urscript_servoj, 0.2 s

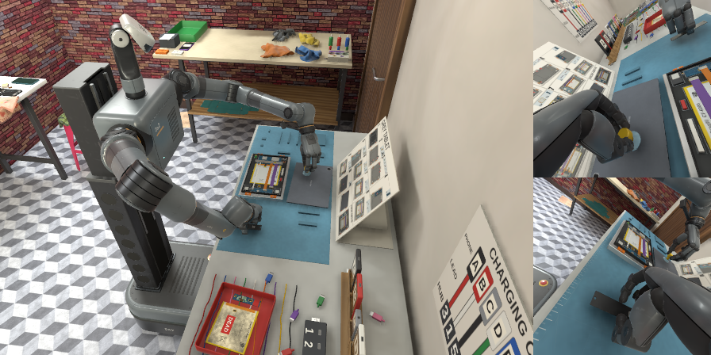R joints 102 73 -144 122 3 9 63, 416 -132 18, 1 0 -100, 18 98 0, 8, tips 17 28 108, 25 62 109, 6 44 65, -13 41 58. L joints 38 55 -37 98 86 -61 -31, 602 178 60, 1 -5 -100, -43 90 -5, 14, tips 17 -29 124, 25 -59 125, 6 -58 125, -14 -43 56. Torso joints 621. Base. Camera 608 -926 950, -12 75 -65, 99 14 -1
servoj([1.7764, 1.2660, -2.5096, 2.1379, 0.0592, 0.1606, 1.0949]) # right
rq_move(233) # right
set_thumb([0.017, 0.028, 0.108]) # right
set_index([0.025, 0.062, 0.109]) # right
set_middle([0.006, 0.044, 0.065]) # right
set_ring([-0.013, 0.041, 0.058]) # right
servoj([0.6557, 0.9632, -0.6438, 1.7031, 1.4980, -1.0661, -0.5343]) # left
rq_move(219) # left
set_thumb([0.017, -0.029, 0.124]) # left
set_index([0.025, -0.059, 0.125]) # left
set_middle([0.006, -0.058, 0.125]) # left
set_ring([-0.014, -0.043, 0.056]) # left
set_torso([0.621])
set_base([0.000, 0.000, 0.0000])

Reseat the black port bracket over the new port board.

servoj([1.7935, 1.2669, -2.5212, 2.1419, 0.0586, 0.1662, 1.1023]) # right
rq_move(255) # right
set_thumb([0.018, 0.033, 0.106]) # right
set_index([0.024, 0.058, 0.107]) # right
set_middle([0.006, 0.045, 0.063]) # right
rq_move(255) # left
set_thumb([0.022, -0.063, 0.109]) # left
set_index([0.023, -0.038, 0.116]) # left
set_middle([0.006, -0.044, 0.117]) # left
set_base([0.000, 0.000, -0.0003])
